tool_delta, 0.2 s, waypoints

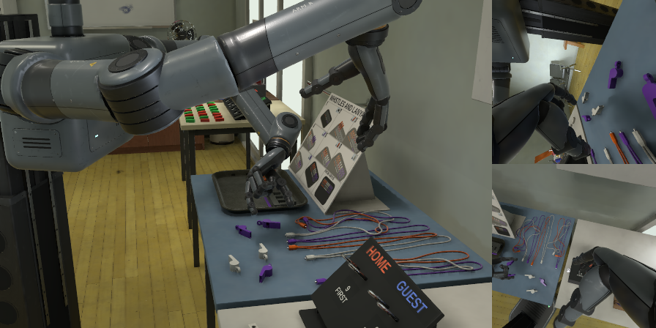R 146 173 825, -57 75 35, 80 61 0, 96, tips 17 -13 122, 29 106 123, 6 107 125, -18 107 121. L 57 454 1132, 29 69 -66, 90 3 43, 52, tips 16 0 123, 28 -92 125, 6 -44 75, -13 -40 67. Base. Camera 558, 0 30 95, 100 1 0

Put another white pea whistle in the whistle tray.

R499500499499500500500t500500500i500500500m500500500r500500500 L486429532575511563499t500500500i500500500m500500500r500500500 B500500500
